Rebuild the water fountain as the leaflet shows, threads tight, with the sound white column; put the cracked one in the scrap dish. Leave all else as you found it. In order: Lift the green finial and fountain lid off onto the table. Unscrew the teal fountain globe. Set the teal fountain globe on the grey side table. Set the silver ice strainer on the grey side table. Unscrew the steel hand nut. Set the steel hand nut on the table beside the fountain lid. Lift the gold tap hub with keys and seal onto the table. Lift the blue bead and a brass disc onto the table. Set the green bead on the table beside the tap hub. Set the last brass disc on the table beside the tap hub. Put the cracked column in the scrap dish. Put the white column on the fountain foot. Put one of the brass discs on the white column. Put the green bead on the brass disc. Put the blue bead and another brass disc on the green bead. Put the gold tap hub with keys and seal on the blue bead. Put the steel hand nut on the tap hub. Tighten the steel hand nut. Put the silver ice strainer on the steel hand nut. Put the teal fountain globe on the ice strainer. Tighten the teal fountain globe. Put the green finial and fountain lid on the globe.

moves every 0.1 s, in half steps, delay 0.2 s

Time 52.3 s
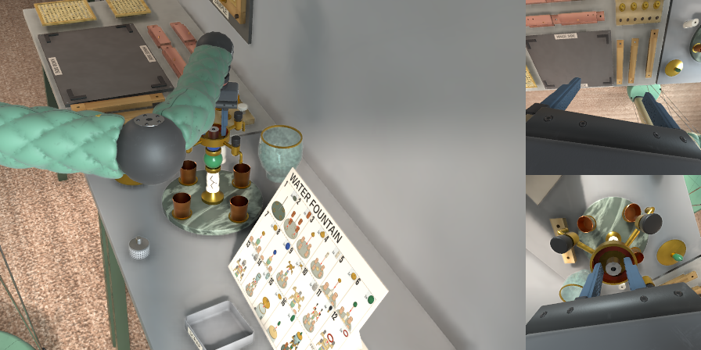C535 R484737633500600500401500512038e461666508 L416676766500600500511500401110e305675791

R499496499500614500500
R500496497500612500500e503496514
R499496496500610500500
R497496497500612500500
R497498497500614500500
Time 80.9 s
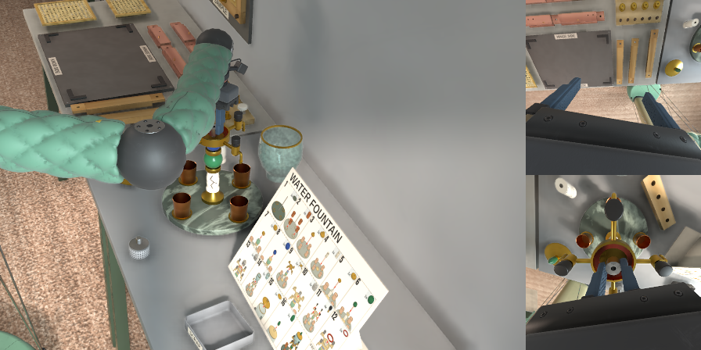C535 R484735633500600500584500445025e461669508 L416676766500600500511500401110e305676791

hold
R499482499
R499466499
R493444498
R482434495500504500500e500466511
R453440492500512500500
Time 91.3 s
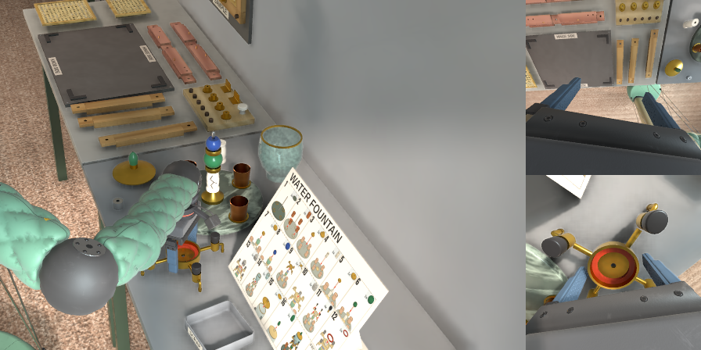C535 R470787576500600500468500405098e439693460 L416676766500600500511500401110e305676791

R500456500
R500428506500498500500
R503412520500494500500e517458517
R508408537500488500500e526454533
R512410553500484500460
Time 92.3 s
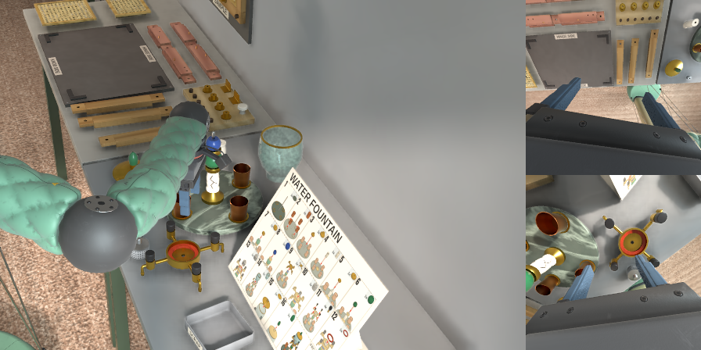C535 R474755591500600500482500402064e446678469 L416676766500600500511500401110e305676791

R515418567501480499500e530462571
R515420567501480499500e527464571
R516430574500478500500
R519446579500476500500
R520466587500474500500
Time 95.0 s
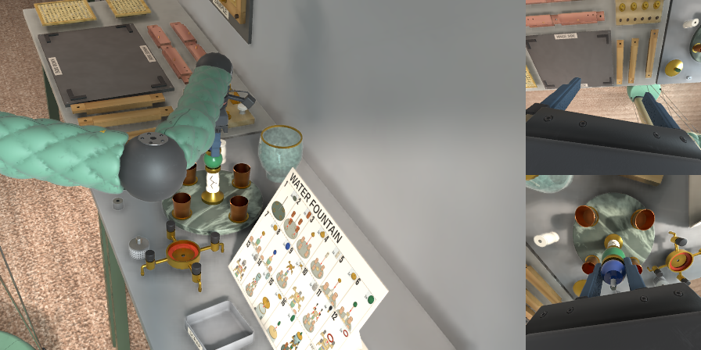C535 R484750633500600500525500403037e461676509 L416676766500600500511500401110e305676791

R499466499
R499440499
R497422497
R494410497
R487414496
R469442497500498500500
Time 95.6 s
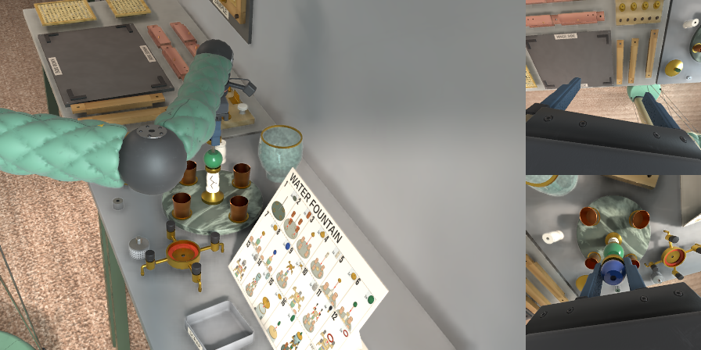C535 R484739633500600500525500403037e461671508 L416676766500600500511500401110e305676791

R451476498500496500500e500486506
R436526498500494500500
R431560498500494500500
R434582498500494500500
R436588498501494501500
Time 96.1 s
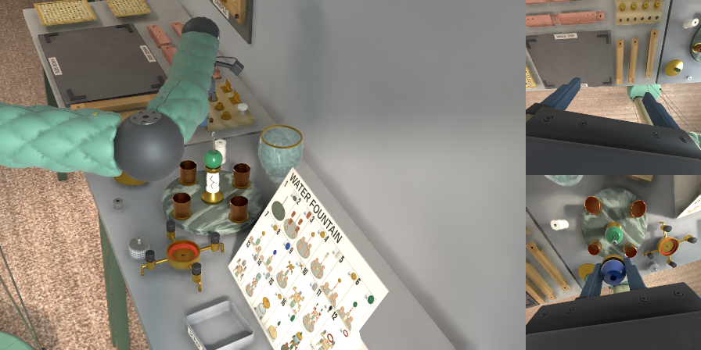C535 R475730633500600500527500404037e460665507 L416676766500600500511500401110e305676791

R438590496501494501500
R436590498500496500500
R436588498500496500500
R436586498500494500500e501550521
R439588498500494500500
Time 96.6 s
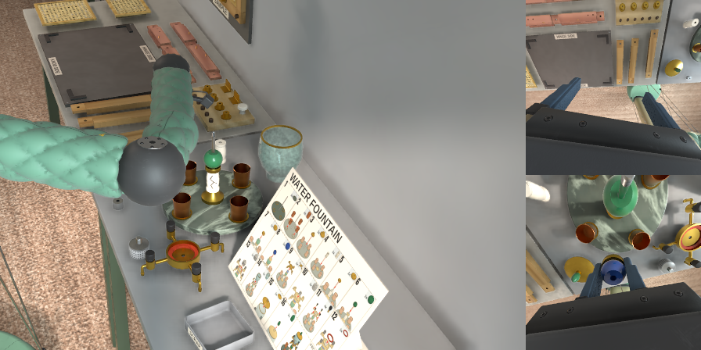C535 R458754633500600500532500405037e461678508 L416676766500600500511500401110e305676791

R439590498500494500500
R446590496500496500500
R460580497
R477560497500498500500
R490538498
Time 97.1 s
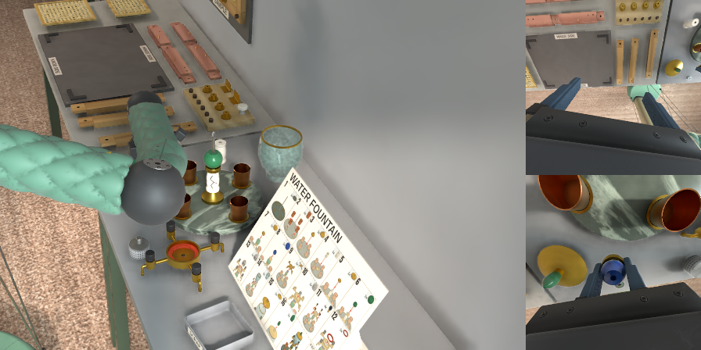C535 R442779633500600500537500407037e460693512 L416676766500600500511500401110e305676791

R496526499
R499516499
R499506499
hold
hold
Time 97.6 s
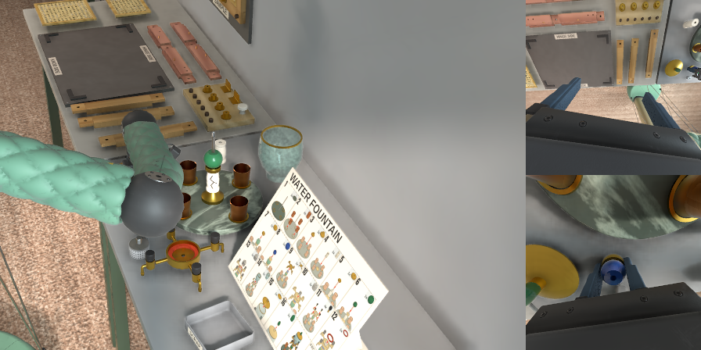C535 R439791633500600500538500407037e460700514 L416676766500600500511500401110e305676791

R497500497500500500518
hold
hold
hold
R499488499
R499476499
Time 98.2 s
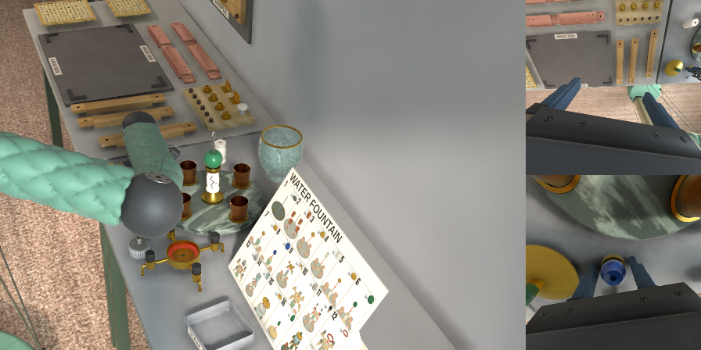C535 R439791633500600500538500407055e459700514 L416676766500600500511500401110e305675791

R500452497501500499500
R503424497
R517410497506498492500
R540408495510496479500
R565412490516494468510
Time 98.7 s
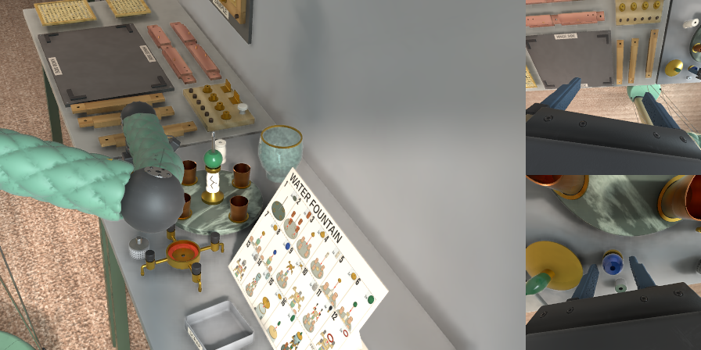C535 R439784633500600500537500407055e460695512 L416676766500600500511500401110e305676791

R585418487520492461500
R591424487522490456500e491454450
R594428487522490454500e489460446
R595434492522490454500e487474452 Le507496502
R596450496522490456500e486498457
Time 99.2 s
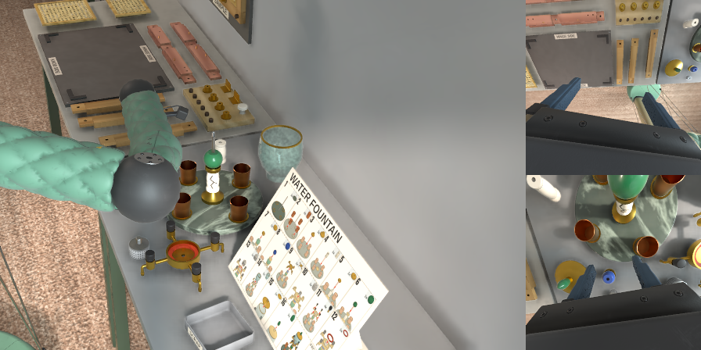C535 R457760631528595515543501410065e459680500 L416676766500600500511500401110e305675791

R589474506517492466500e492514477
R570522515510496482500e501532507
R549544519
R532538516
R514520509501500499460
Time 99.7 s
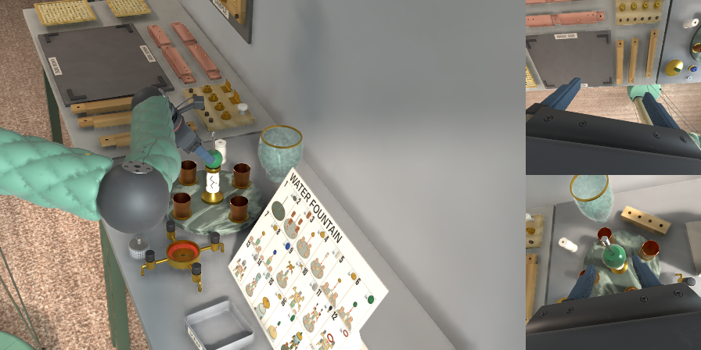C535 R481752631555577532550500414065e456679491 L416676766500600500511500401110e305676791

R501506501501500499460
R497498497500500500460
R499496496500500500490
R500496497500500500490
R499496499500500500490
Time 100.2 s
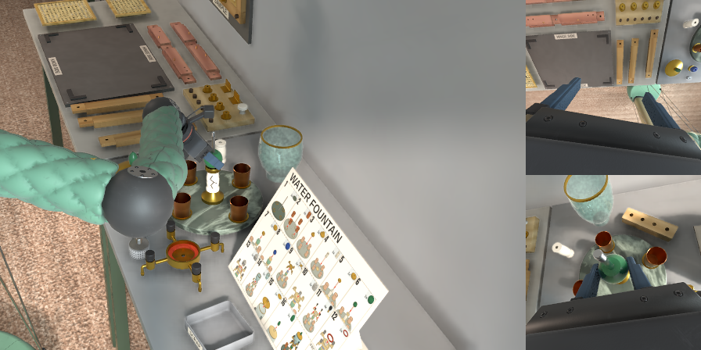C535 R486758634555577533551500414047e457683494 L416676766500600500511500401110e305676791

R499496499
hold
hold
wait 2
R497482497
R497464497
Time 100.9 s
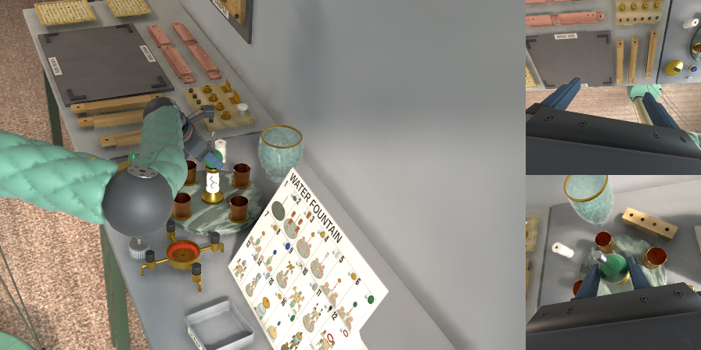C535 R486758634555577533551500414047e457683494 L416676766500600500511500401110e305676791

R499440499
R497424497
R497416497
R497414497
R494410497500502500500
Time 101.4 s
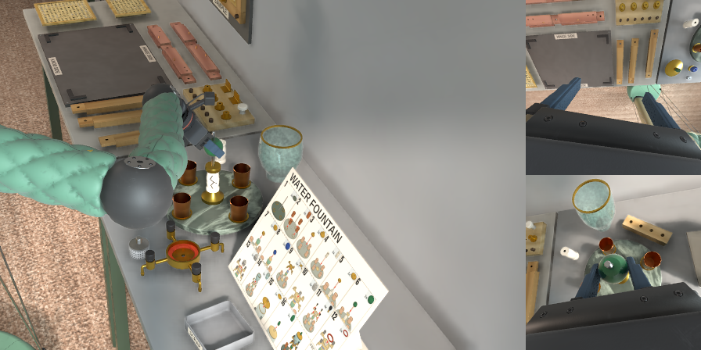C535 R486747634555577533551500414047e457676492 L416676766500600500511500401110e305676791

R489414491500506500500
R469438480500516500500
R448472467501526499500e501482510
R437522461500532500500e507514521
R436560459500534500500
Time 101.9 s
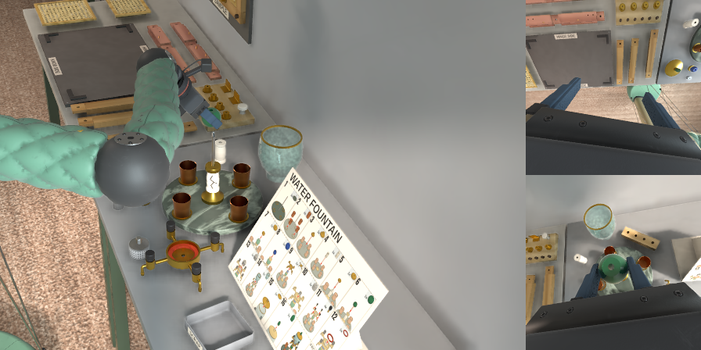C535 R483726632557577529546500411047e456664491 L416676766500600500511500401110e305676791

R437584461500534500500
R440590461499532499500
R441588462499530499500
R438590462500530500500
R440588464500530500500
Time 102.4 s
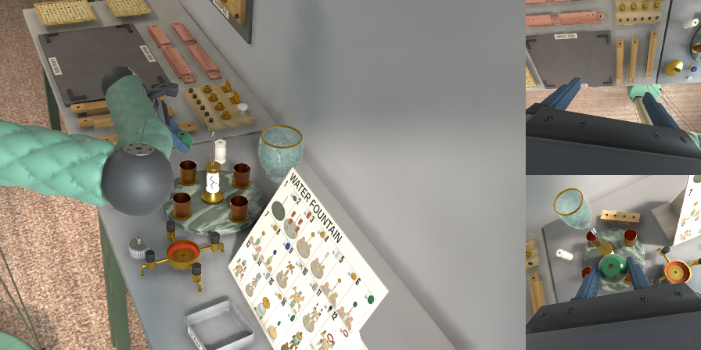C535 R467742622564576511517500402047e458674495 L416676766500600500511500401110e306676791

R441590462500530500500
R441592465500528500500e502558540
R444592468500528500500e512514555
R452590471499524501500e512504561
R464586477499518501500e502536540
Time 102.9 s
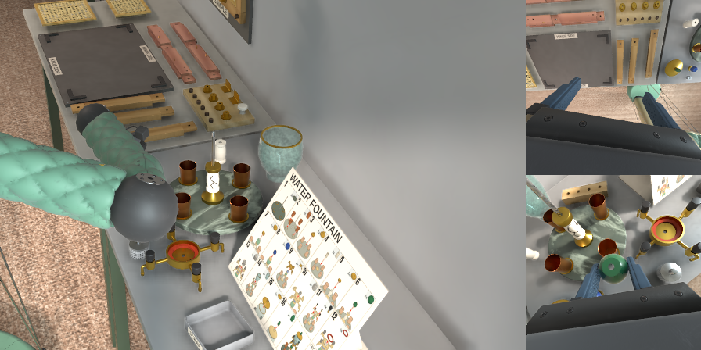C535 R451767613564576494490500401047e458693503 L416676766500600500511500401110e305676791

R478564486501510501500e495544518
R489544491501504501500
R497524497
R497518497
R499508499
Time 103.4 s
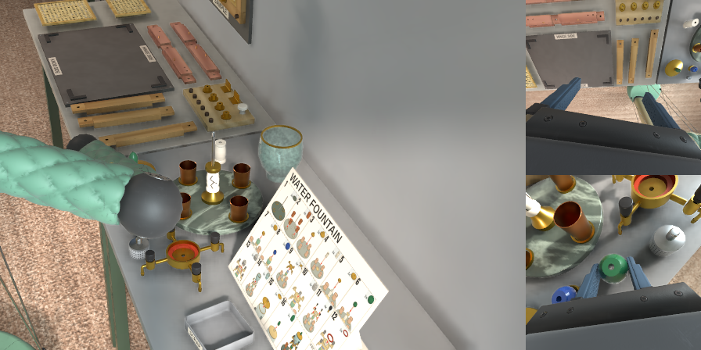C535 R443786609563576485476500403047e459699511 L416676766500600500511500401110e306676791

hold
hold
hold
R499498499
hold
hold
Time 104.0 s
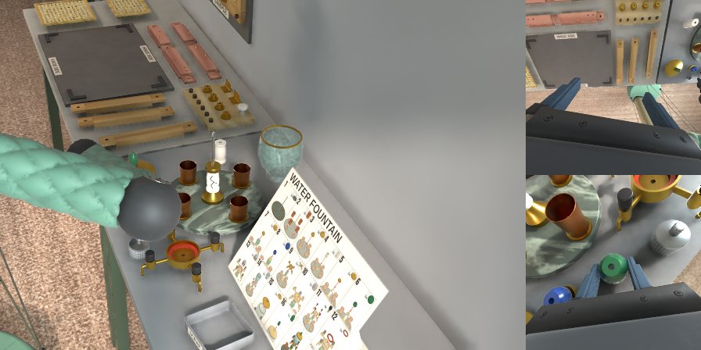C535 R443789608562577485476500403047e459700511 L416676766500600500511500401110e306676791

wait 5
R499496499500500500518
R499498499
hold
hold
hold
R497488497
R499476499
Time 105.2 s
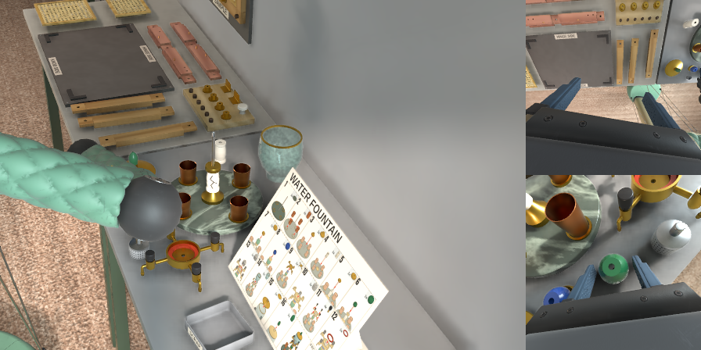C535 R443789608562577485476500403065e459700511 L416676766500600500511500401110e306676791

R500452500
R504426501500498500500
R520412512500486500500
R543412525500472500491
R563422536500460500500
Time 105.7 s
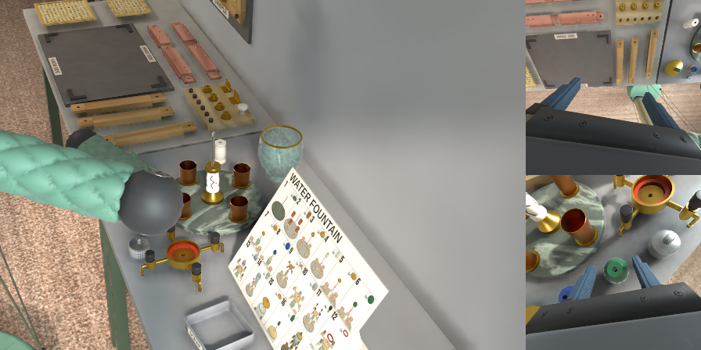C535 R444780609562577485477500403065e460694510 L416676766500600500511500401110e305676791

R576430544501450499500
R579438546501446499500
R579442546500446500500
R580450548500448500500
R583462551500450500500
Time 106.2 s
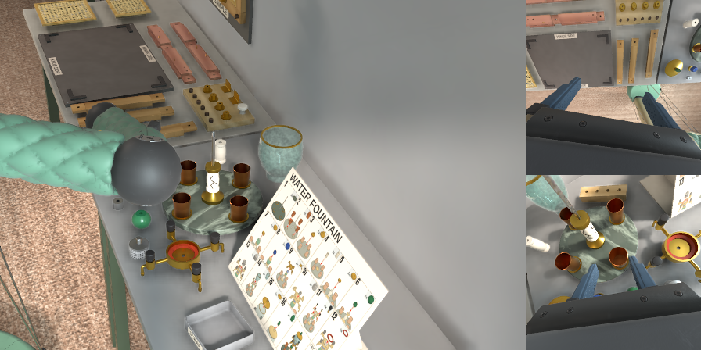C535 R461760619564577509515500401056e459671502 L416676766500600500511500401110e306676791

R576492546501462499500
R566528539503480500500
R548546526501492501500
R529540516500498500460
R511520506501500499460
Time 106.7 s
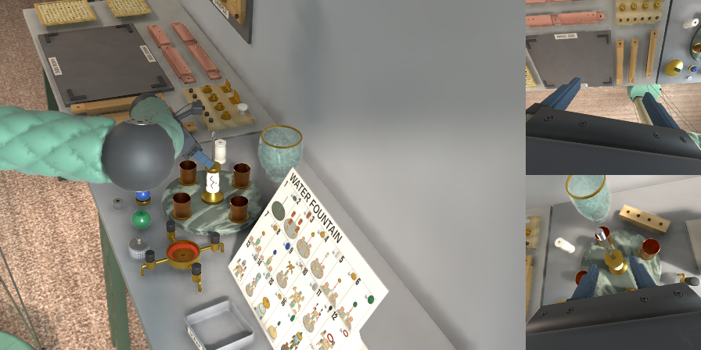C535 R481756631556576532549500413056e458663498 L416676766500600500511500401110e305676791

R503506500501500499460
R500498497500500500461
hold
hold
hold
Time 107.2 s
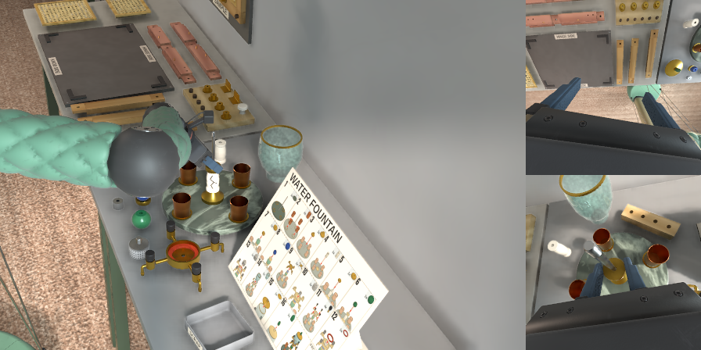C535 R486762634556577532550500414037e459667500 L416675766500600500511500401110e305676791

hold
R497482497e501488507
R497466497e500478506
R499442499e498462507
R499424499
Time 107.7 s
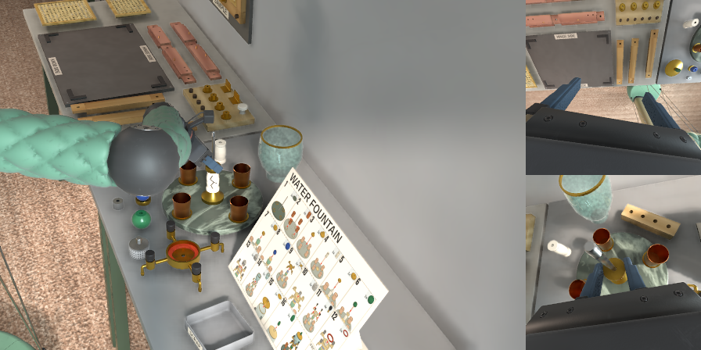C535 R486761634556577532550500414037e459666501 L416676766500600500511500401110e305676791

R497414497
R497416497
R499416499
R499416496e489448497
R495422483e485448487
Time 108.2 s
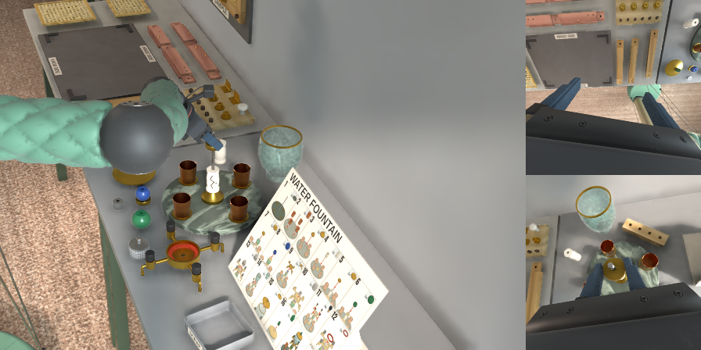C535 R486742634556577532550500414037e457653498 L416676766500600500511500401110e305676791

R489434466500498500500
R482470442500494500500
R479512418501492499500
R477540411501490499500
R477554408500492500500
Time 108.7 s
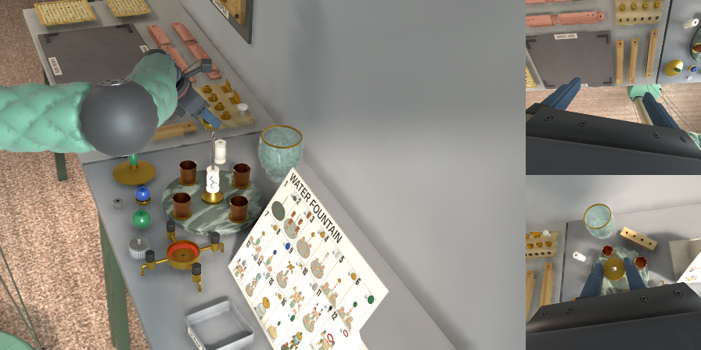C535 R484726627555577533552500414037e451642489 L416676766500600500511500401110e305676791

R476560409499492501500e471540427
R474560411500492500500e466538425
R473560412500492500500e462540423
R473560412500492500500e459540426
R477558411500492500500
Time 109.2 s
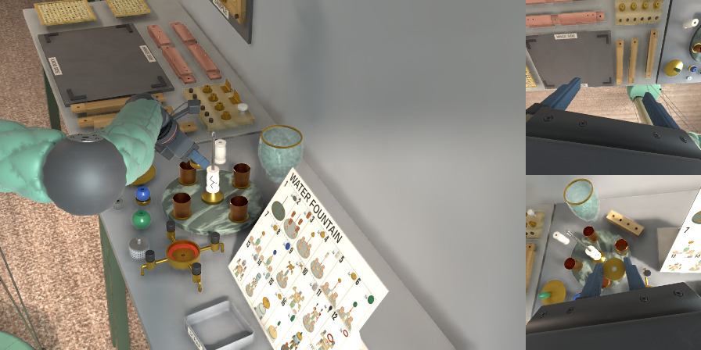C535 R478740603552576538559500419037e442651465 L416676766500600500511500401110e305676791

R477558411500492500500e445558417
R474560411500492500500e436570414
R476560409500492500500e426574413
R477558411500492500500e425562423
R474562411500492500500e419560428
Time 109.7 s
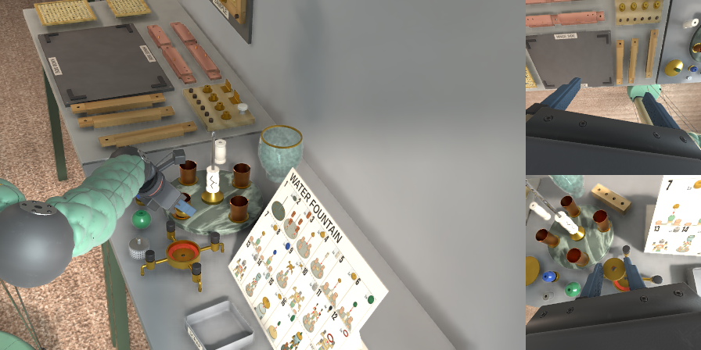C535 R471757580549576542565500424037e426666442 L416676766500600500511500401110e305676791

R477562416500492500500e422554437
R479568420500492500500e431542449
R481574432500494500500e454530470
R485574450500496500500
R493558470e490532498
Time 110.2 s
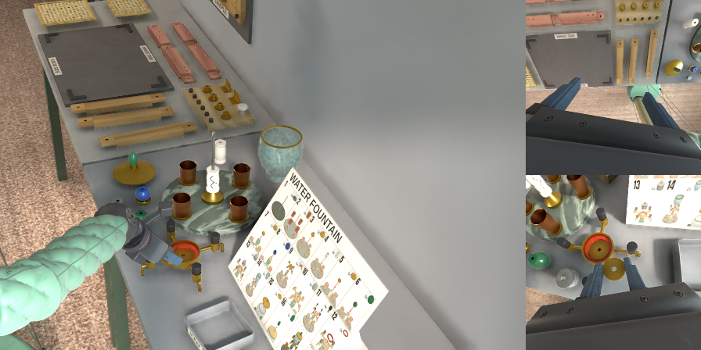C535 R465774558546577545570500429037e404681423 L416675766500600500511500401110e305676791

R496542487e496536501
R499526496e501528504
R497518497
hold
hold
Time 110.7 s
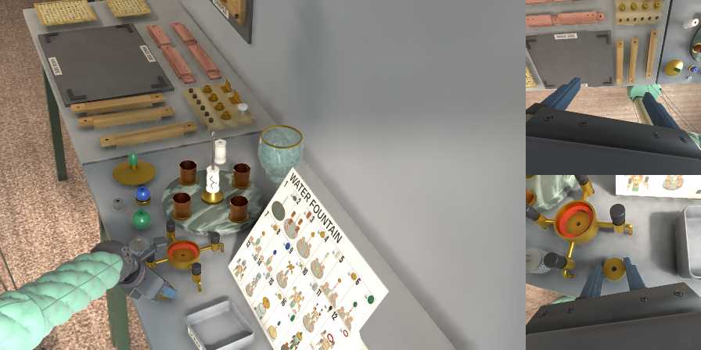C535 R463789551545577546572500430037e399689420 L416676766500600500511500401110e305676791

hold
hold
R500500500500498500518
R500498500
R499486499
R499466499
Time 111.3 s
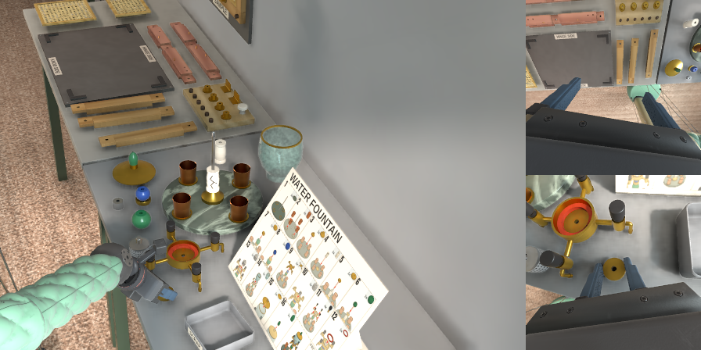C535 R463790551545577546572500431037e399689421 L416676766500600500511500401110e305676791

R500438506
R501414516501502499500
R505410537500504500500e527468513
R508422560500506500500e555476533
R514446584500508500500e581496555
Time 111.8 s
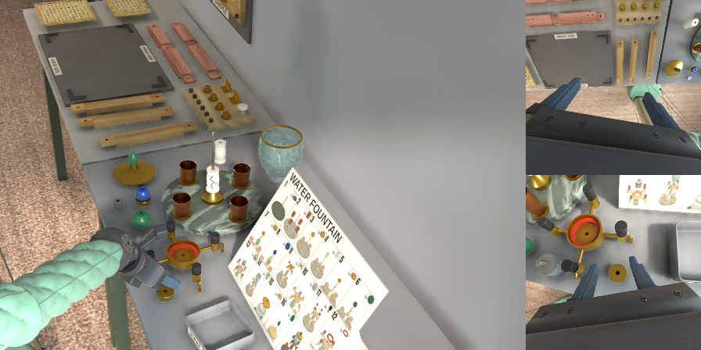C535 R464778552545576546572500430055e397684419 L416676766500600500511500401110e305676791

R516472596500510500500e598510575
R517484603500512500500e605516588
R515488605501512499500e602518596
R515490605501510499500e593526599
R515488605500510500500e589522603
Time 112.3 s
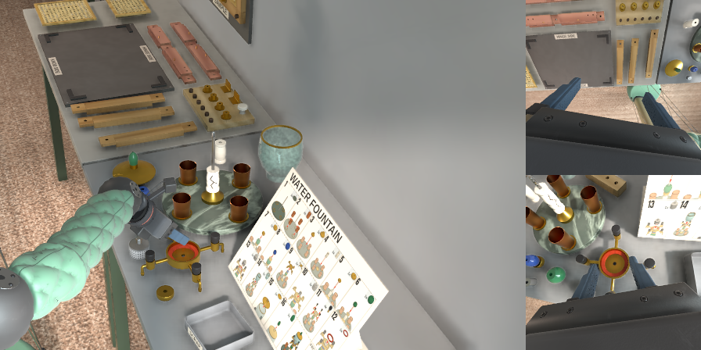C535 R467766572548577543567500426055e418683434 L416676766500600500511500401110e306676791

R515488605500512500500e585522610
R515490605501512499500e578520614
R517490606501510499500
R517490603500510500500
R521498602500510500500
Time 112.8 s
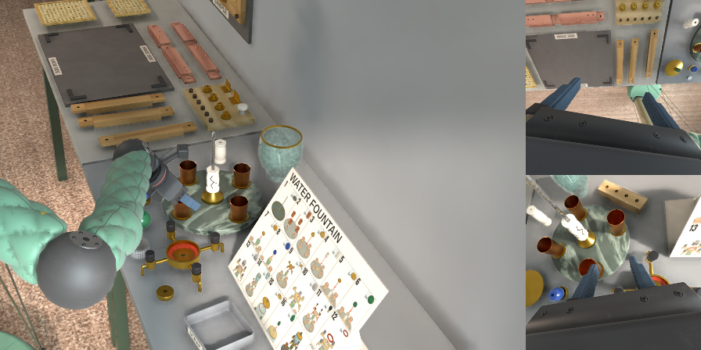C535 R473764604553577537557500418055e441689461 L416676766500600500511500401110e305676791

R525510595500510500500
R536532574
R543548550501502499500
R536548526
R522532512
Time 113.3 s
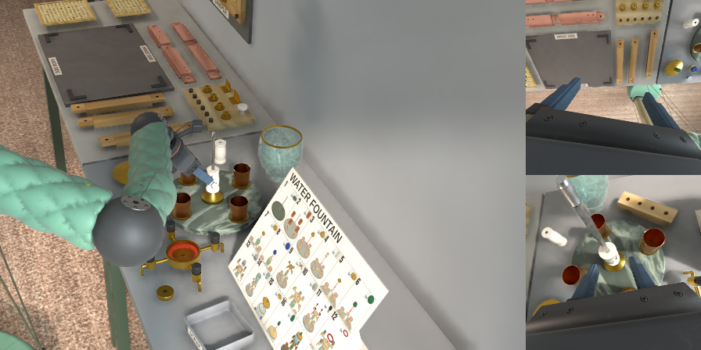C535 R479765628555577532551500414055e454694489 L416676766500600500511500401110e305676791

R511512503
hold
hold
R497498497500500500460
R500498497500500500460
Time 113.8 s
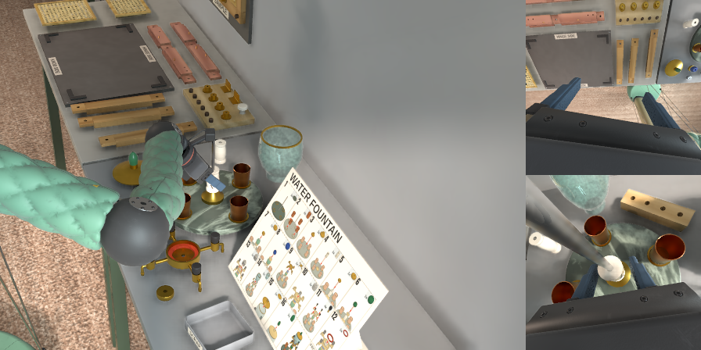C535 R487774634555577533550500414055e455699494 L416676766500600500511500401110e305676791

R500498497500500500460
R497496497500500500468
R497496497
hold
hold
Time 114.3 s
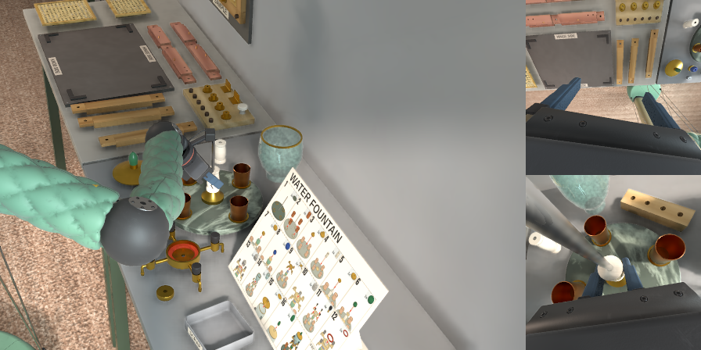C535 R486774634555577532550500414032e455699494 L416676766500600500511500401110e305676791

hold
R499482499
R499464499
R497442497e507466504
R497426497e508452503
R497416497
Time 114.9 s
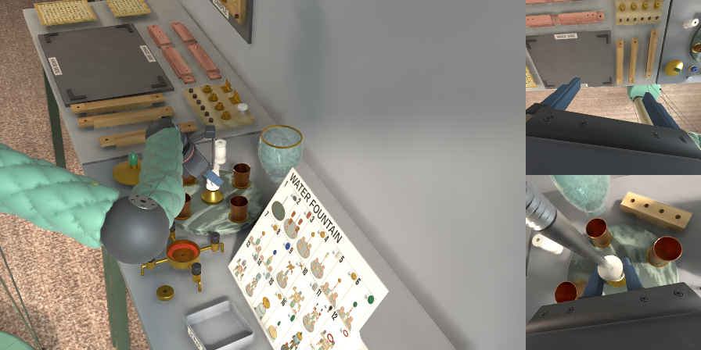C535 R487771634555577532550500414032e455697494 L416676766500600500511500401110e305676791

R499412499
R497416497
R497416497
R499416499
R499416499
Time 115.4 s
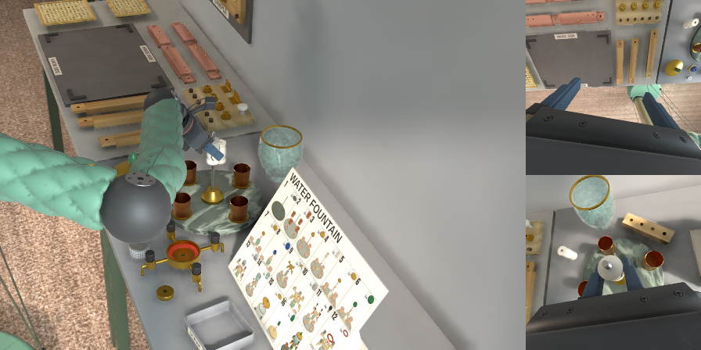C535 R486750634555577532550500414032e456684492 L416676766500600500511500401110e305676791

R497414497
R499416493
R500430483
R502452465
R504484438
